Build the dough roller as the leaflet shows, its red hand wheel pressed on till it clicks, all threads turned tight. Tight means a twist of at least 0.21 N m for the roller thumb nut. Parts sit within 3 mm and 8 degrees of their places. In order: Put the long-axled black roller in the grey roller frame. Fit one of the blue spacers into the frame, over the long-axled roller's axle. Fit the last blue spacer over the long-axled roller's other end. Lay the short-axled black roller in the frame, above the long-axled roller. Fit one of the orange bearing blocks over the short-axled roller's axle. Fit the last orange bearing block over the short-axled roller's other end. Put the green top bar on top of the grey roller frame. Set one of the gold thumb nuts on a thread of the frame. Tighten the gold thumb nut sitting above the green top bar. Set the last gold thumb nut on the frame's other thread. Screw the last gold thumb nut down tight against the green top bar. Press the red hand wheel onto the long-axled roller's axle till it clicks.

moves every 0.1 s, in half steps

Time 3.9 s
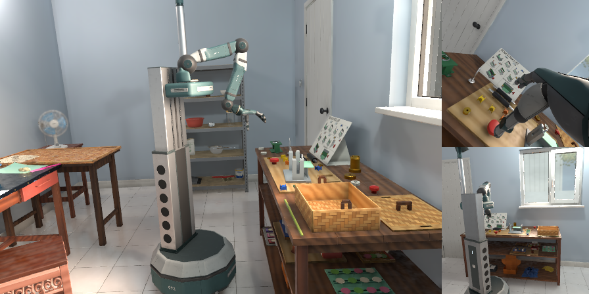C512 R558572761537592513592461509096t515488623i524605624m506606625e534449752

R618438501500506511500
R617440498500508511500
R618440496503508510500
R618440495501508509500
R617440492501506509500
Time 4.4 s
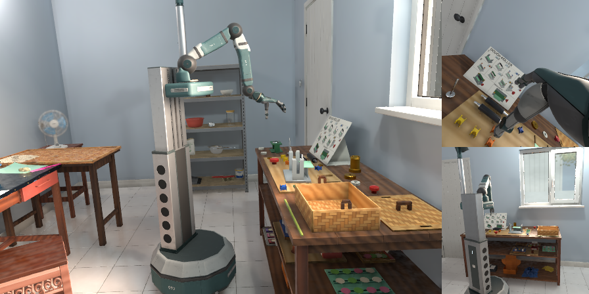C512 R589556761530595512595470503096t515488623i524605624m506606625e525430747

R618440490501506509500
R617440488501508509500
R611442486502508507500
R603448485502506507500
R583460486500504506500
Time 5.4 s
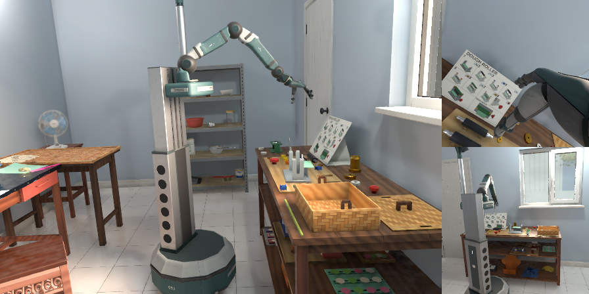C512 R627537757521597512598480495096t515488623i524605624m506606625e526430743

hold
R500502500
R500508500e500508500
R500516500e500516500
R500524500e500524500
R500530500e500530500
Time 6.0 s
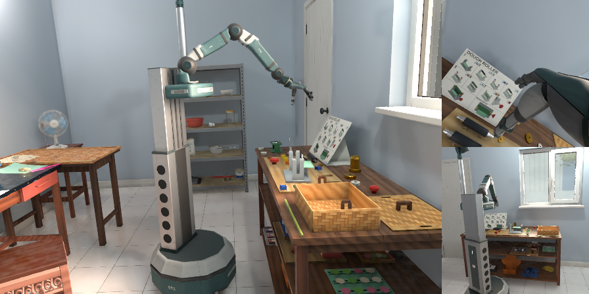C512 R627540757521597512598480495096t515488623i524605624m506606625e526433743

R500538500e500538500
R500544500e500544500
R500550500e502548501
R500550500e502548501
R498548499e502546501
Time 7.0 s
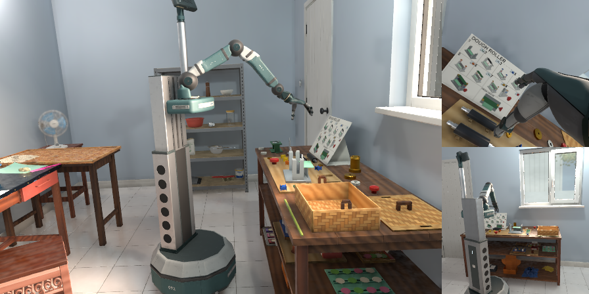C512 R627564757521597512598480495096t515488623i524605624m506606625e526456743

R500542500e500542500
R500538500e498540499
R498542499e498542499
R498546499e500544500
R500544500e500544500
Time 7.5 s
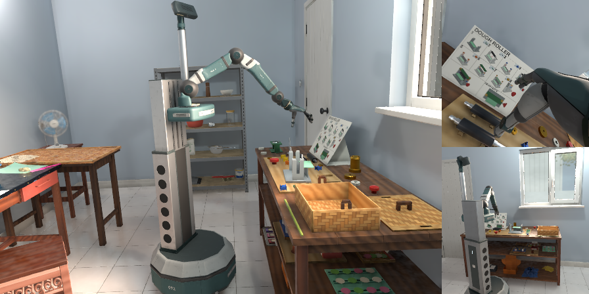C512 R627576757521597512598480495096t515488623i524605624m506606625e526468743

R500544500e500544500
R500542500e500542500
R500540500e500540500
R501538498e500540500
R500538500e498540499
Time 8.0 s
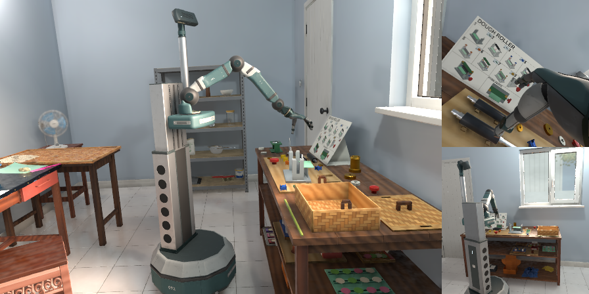C512 R627587757521597512598480495096t515488623i524605624m506606625e526479743

R500540500e500542500
R500544500e500544500
R500544500e500544500
R500544500e500544500
R500544500e500542500
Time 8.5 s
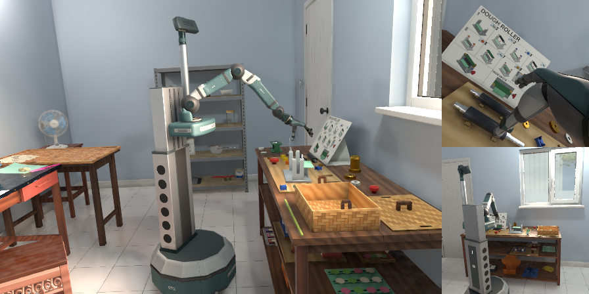C512 R627598757521597512598480495096t515488623i524605624m506606625e526491743

R498542499e500542500
R500540500e500542500
R500540500e500542500
R500542500e500542500
R498542499e500542500
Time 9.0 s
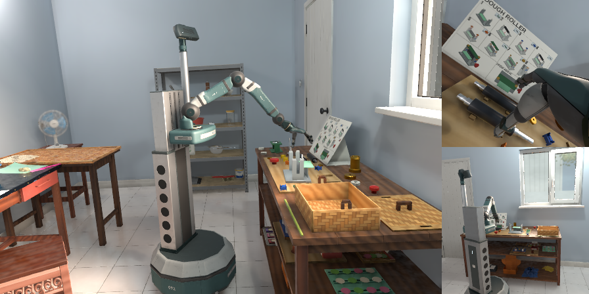C512 R627609757521597512598480495096t515488623i524605624m506606625e526502743

R500542500e500542500
R500536500e498540499
R500530500e496536499
R500522500e496528499
R501514498e498516499
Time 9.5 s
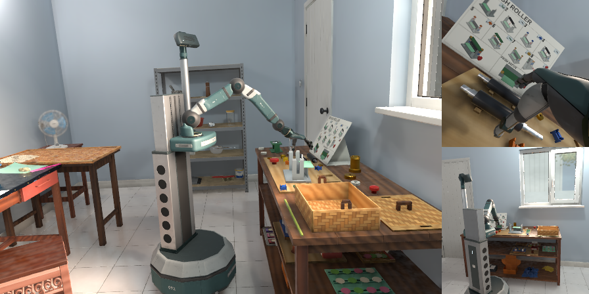C512 R627618757521597512598480495096t515488623i524605624m506606625e526511743

R501508498
hold
hold
hold
R500502500t500509501i500487501m500491500
R500506500t500511501i500485501m500488500
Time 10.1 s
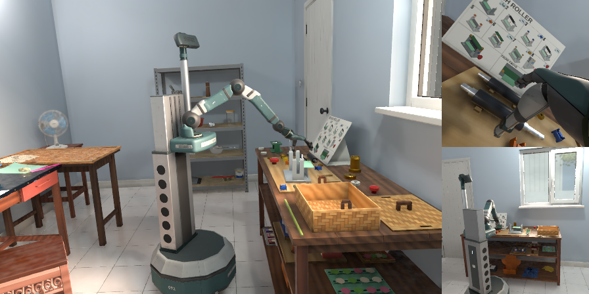C512 R627619757521597512598480495096t515490624i524602625m506604625e526512743

R500506500t500514501i500487500m500488500
R500506500t500512500i500489500m500488500
R498506499t500512500i500488500m500488500
R498506499t500512500i500489500m500488500
R500506500t500510500i500495500m500490500
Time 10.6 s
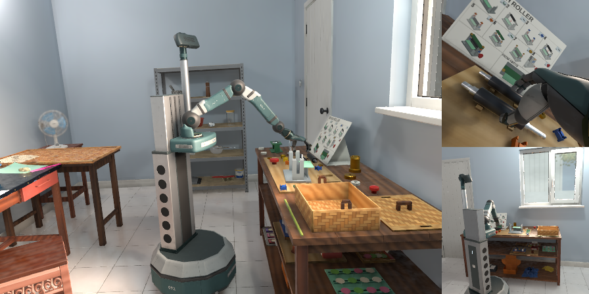C512 R627621757521597512598480495057t515510624i524580625m506584625e526513743

R500506500t500504500i500497500m500495500
R500506500t500503500m500497500
R500506500t500502500i500497500m500498500
R500506500t501511498i499493499m500493498
R500506500t500504500i500498500m500497500
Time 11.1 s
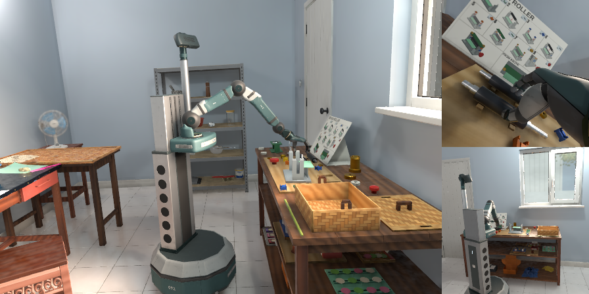C512 R627622757521597512598480495042t515518624i524575625m506576625e527514743

R498510499t500498500i500502500m500501500
R498518499
R500530500i500503500
R500536500
R500534500
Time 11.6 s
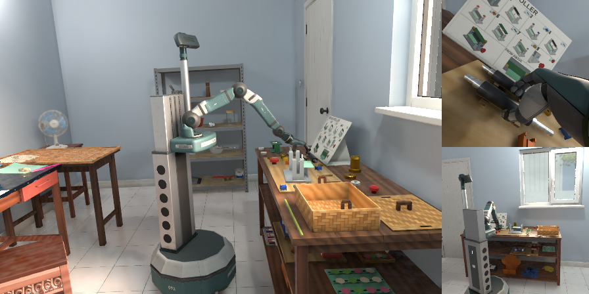C512 R627628757521597512598480495046t515516624i524577625m506577625e529518743

R500524500
hold
hold
R500500500
hold
Rt500505500i500495500m500495500
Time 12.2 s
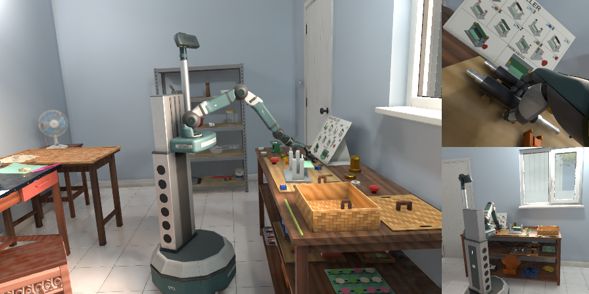C512 R627632757521597512598480495046t515516624i524577625m506577625e530520743

hold
Rt500505500i500495500
Rt500504500i500495500m500495500
Rt500504500i500495500
Ri500495500m500495500
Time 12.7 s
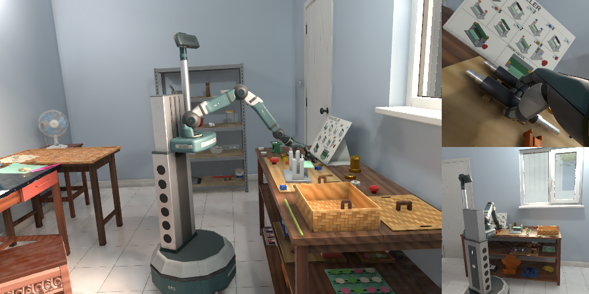C512 R627632757521597512598479495033t515522624i524570625m506570625e530520743

Rt500505499i500498499m500498499
Rt501520495i499491498m500492497
Rt503533488i498485495m500486494
Rt504536485i498482494m499483493
R500496500t504536486i498481494m499481493
R500486500
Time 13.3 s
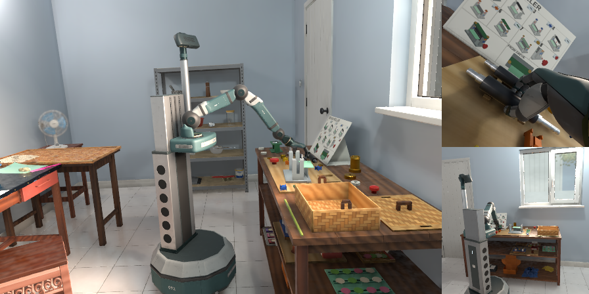C512 R627632757521597512598480495028t515525624i524569625m506569625e530520743

R500472500
R499452504503500499500t504536485
R494440511504502501500
R482432528511504504500
R470432549516508508500
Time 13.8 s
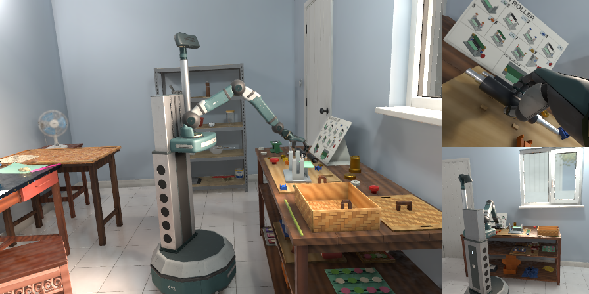C512 R625620760520597515598481492028t515525624i524568625m506568625e525512744

R457432570523512512500
R448432583529514514500
R441432590530516517500
R438434593532518517500
R437440597531520519500
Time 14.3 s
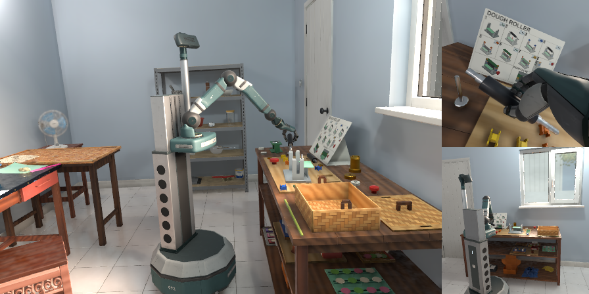C512 R612603781511592537597498476028t515525624i524568625m506568625e513498751

R436448600533520522500
R435460607531522526500
R434470611531524528500
R435482613529524527500
R435490615528526529500
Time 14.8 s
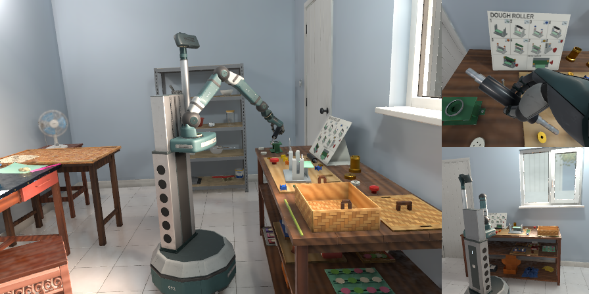C512 R594594810502580560588527460028t515525624i524568625m506568625e503491759

R433496614526526530500
R429498613524526529500
R424500609520528528500
R421500606517528529500
R415498604515528531500
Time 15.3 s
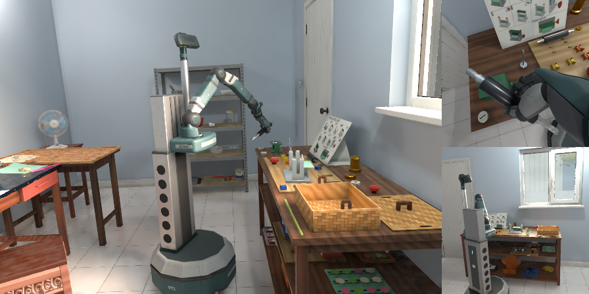C512 R576593839500567575565557449028t515525624i524568625m506569625e497492770

R413496603513528530500
R415490606509528529500
R415486606507528528500
R419480605506528525500
R419478605504528525500
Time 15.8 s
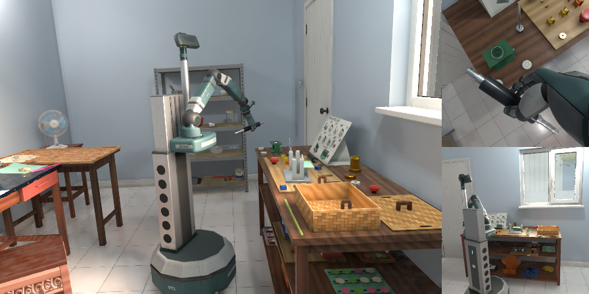C512 R554591866504561579533574441028t515525624i524568625m506569625e490494782

R420472608501526522500
R421470606499526521500
R424470596499524516500
R431474582499520515500
R447480560499516510500
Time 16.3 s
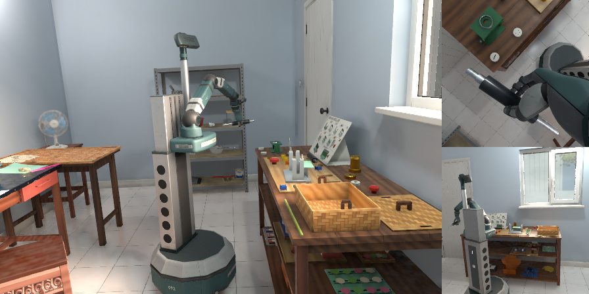C512 R535584892511563577505577436028t515525624i524568625m506569625e484503795

R463486540500510506500
R480490521501506503500
hold
R498496499500500500500
hold
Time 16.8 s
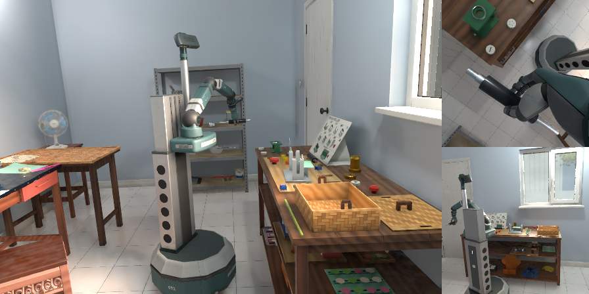C512 R530583898513564576499577436028t515525624i524568625m506569625e483506799

hold
hold
Rt505536485i497481494m499481492 B500500496
B500500489
B500500481
B500500473
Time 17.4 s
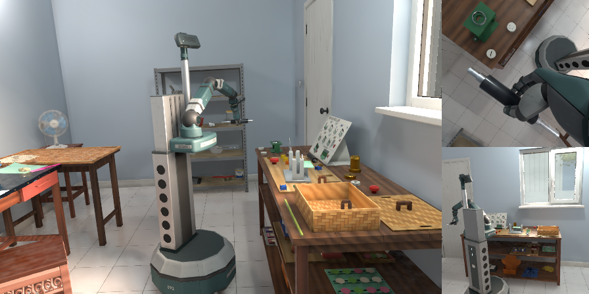C512 R536583894516564575497577436028t516525624i523569625m506568625e484506797

R503498497 B500500465
B500500458
B500500451
B500500445
R499496497 B500500439
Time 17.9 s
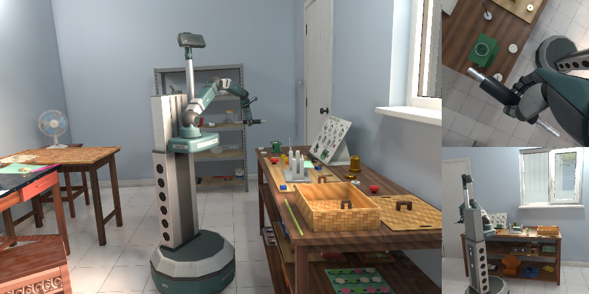C512 R561583875529564571486577437028t516525624i523569625m506568625e493506790

B500500434
R501496496 B500500429
B500500424
B500500421
B500500418
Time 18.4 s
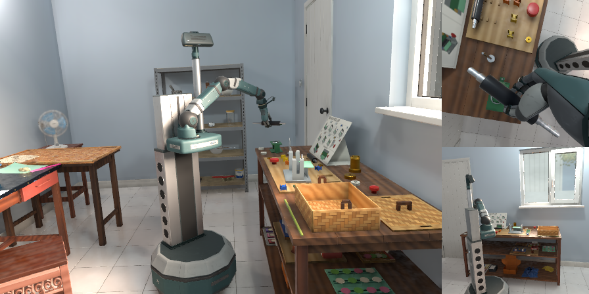C512 R592583837547564561470577443028t516525624i523569625m506568625e503506774

B500500416
B500500415
B500500414
B500500414
Rt503535486 B500500415
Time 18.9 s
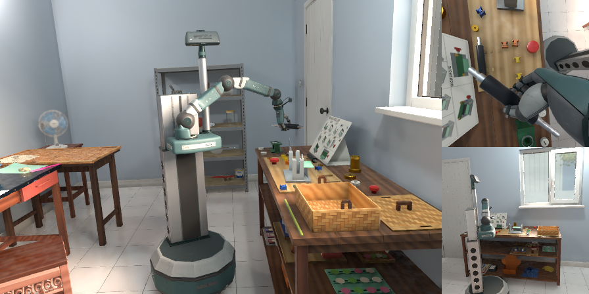C512 R614583785564564543454577455028t516525624i523569625m506568625e509506753

B500500417
B500500419
B500500422
B500500426
B500500430
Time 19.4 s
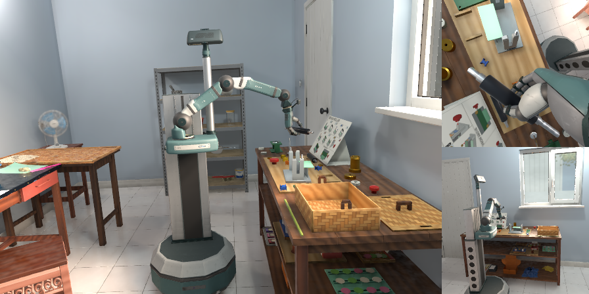C512 R618583733573564523443577471028t516525624i523569625m506568625e509506732

B500500436
B500500441
R497498501 B500500447
B500500454
B500500461
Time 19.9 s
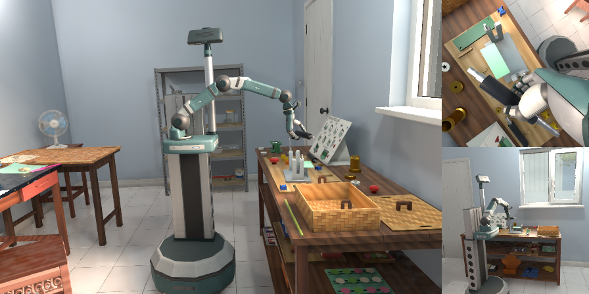C512 R613583698577564508438577483028t516525624i523569625m506568625e505506718

R499496502t502535486 B500500468
B500500476
B500500484
R499498504 B500500492
B496500493
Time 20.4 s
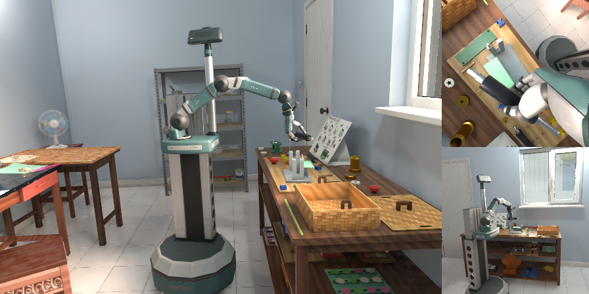C512 R610583687577564503437577487028t516525624i523569625m506569625e503506713

B484500482
R498496499 B469501464
R497496501 B455502448
R498496499 B446503438
B442503434
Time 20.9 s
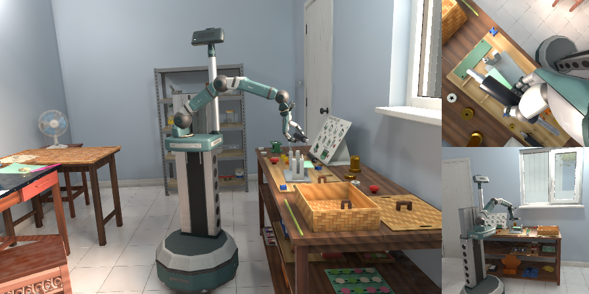C512 R604582679576564490436577497028t516525624i523569625m506569625e503506721

R498498499 B442503434
B448503440
B458502450
B472501468
R500498500 B487501486
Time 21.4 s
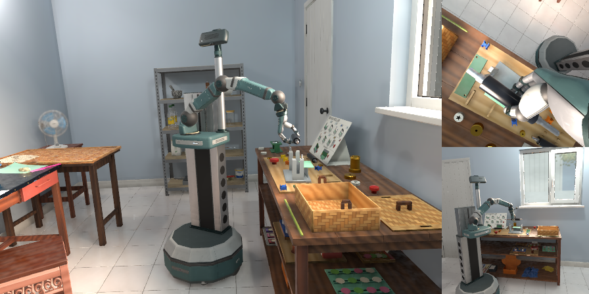C512 R596583673573564477436577509028t516525624i523569625m506569625e505506733

R501498503
hold
hold
R499496502
hold
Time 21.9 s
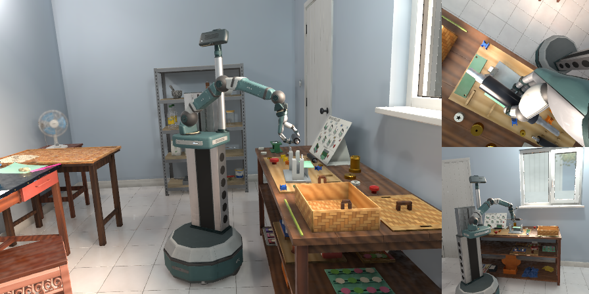C512 R597583673574564477436577509028t516525624i523569625m506569625e505506733

hold
R499522502501500503500 B500500500
R501546504504500506500
R501566504504500506500
R499570502504500506500
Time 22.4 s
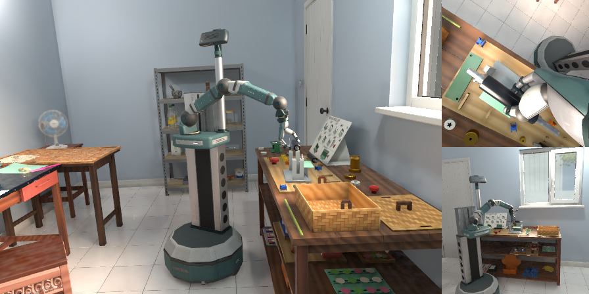C512 R597594674571567479434574511028t516525624i523569625m506569625e508510732

R497554503
R499532502
R499512502
hold
hold
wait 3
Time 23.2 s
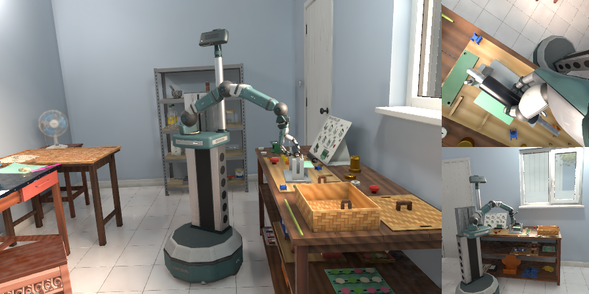C512 R597600674570568479433573511028t516525624i523569625m506569625e510514730

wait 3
R498506499498500499500
R499516497499498497500
R499522497
R500524500
R500528500t502535486m500481491
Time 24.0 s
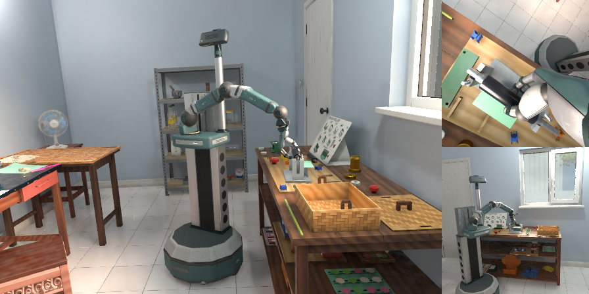C512 R597605673571567479433574510028t516525624i523569625m506569625e510516730

R498536499
R497542501
R497546501
R497548501
R498544499
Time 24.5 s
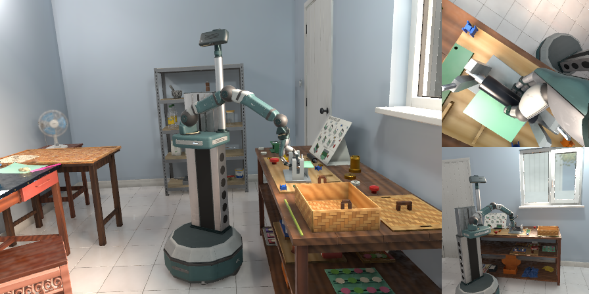C512 R597617673571567479433574510028t515525624i524568625m507569625e513522728

R498532499
R497518501
R497508501
R499508502500500500500
hold
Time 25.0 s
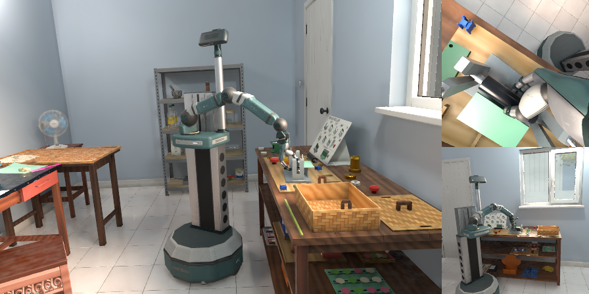C512 R597621673572566478434575510028t515525624i524568625m507568625e514523728

R500506500
R500508500t502528491i498486496m499486495
Rt500510498i499495499m500495498
Rt500499500i500501500m500501500
Rt500497500i500503500m500503500
Rt500496500i500505500m500505500
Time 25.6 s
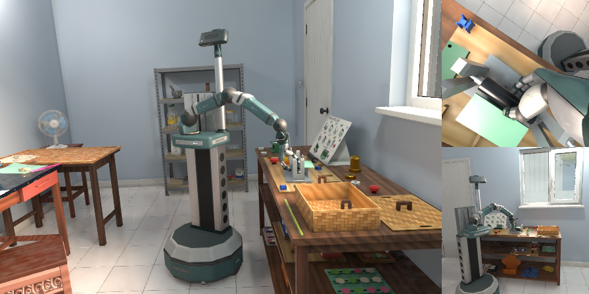C512 R597621673572566478434575510034t515521624i524570625m507570625e514524728

Rt500490500i500511500m500511500
Ri500508500m499508500
Rt499491500i500504500m499504500
Rt500497500
R498498499t500502500
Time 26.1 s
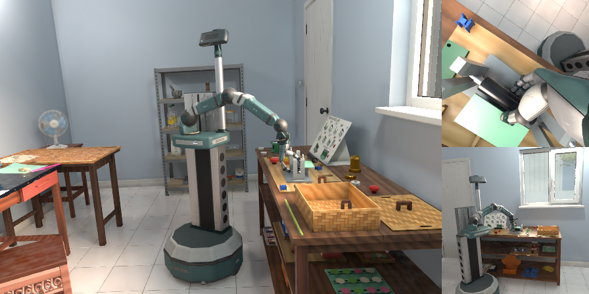C512 R597622673571567479434574510052t515512624i524578625m506579625e514524728

hold
R493490502t500503500
R486480504
R479472505
R477468507500498500500
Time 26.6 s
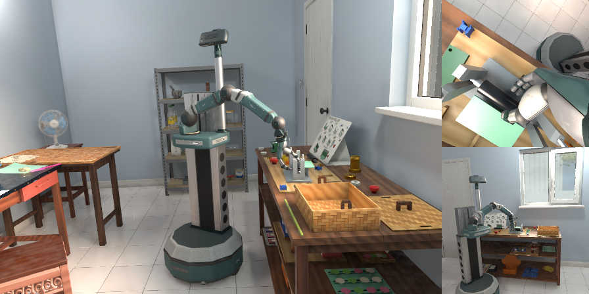C512 R594618674572567479434574510049t515515624i524578625m506579625e512520728

R472468503498494499500
R468474495494488498500
R467484486489480496500
R465494477483472494500
R458500468477464492500
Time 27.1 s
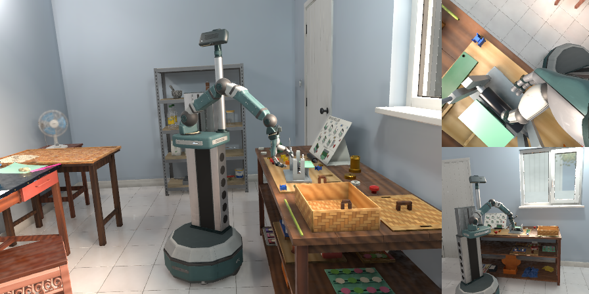C512 R586613671577562485437577491049t515515624i524578625m506579625e505510729

R453500465472460495500
R452500462470458496500
R455500459467458497500
R461500455466458501500
R466500450463460502500
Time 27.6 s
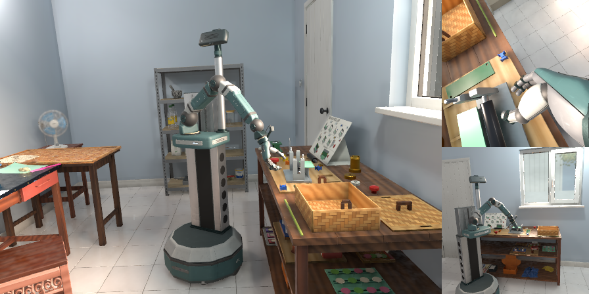C512 R575613661581558499451569447049t515515624i524578625m506579625e498505725

R473502444463460504500
R479502438459462507500
R486502432459462509500
R492502425458464511500
R496504420457464513500
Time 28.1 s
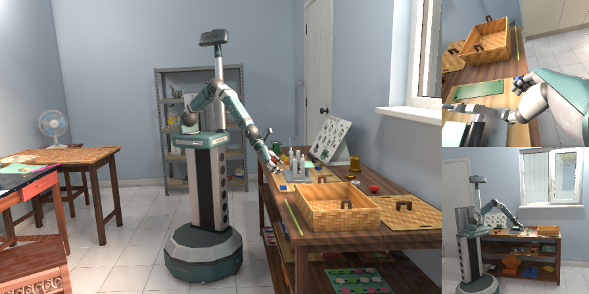C512 R571614644576565504472539412049t515515624i524578625m506579625e495509718

R497504416457466515500
R497508418456470517500
R496512427461474516500
R495524441468480514500
R495532458477486511500
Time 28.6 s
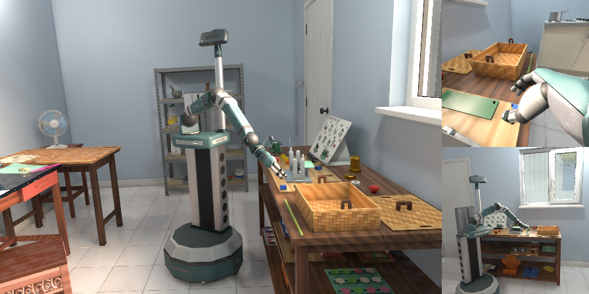C512 R570618625565576498492504400049t515515624i524578625m506579625e495521709

R495532477488494504500
R497524490494498500500
hold
R498504499500500500500
hold
hold
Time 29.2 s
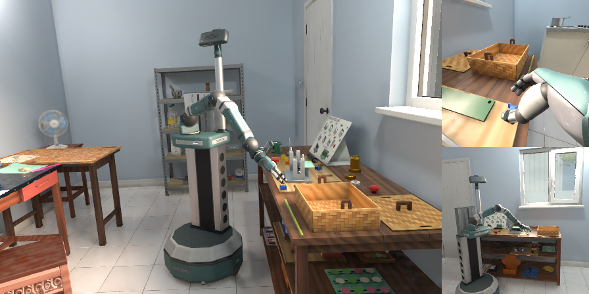C512 R570623623564577496494500400049t515515624i524578625m506579625e495526707

hold
R499514502t500505500i500495500m500495500
R499532502
R500542500t500505500i500495500m500495500
R500538500i500498500m500499500
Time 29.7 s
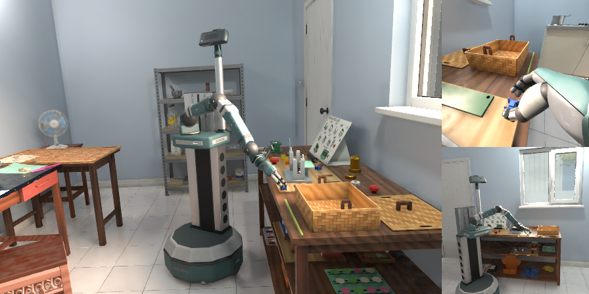C512 R570629623564577496494500400039t515520624i523573625m506574625e496530706

R499530502t501514498i500493499m500494499
R499524502t500505499i500497499m500498499
Rt501513497i499493499m500492498
R498506499t499494501i500503501m500502501
Rm500503502
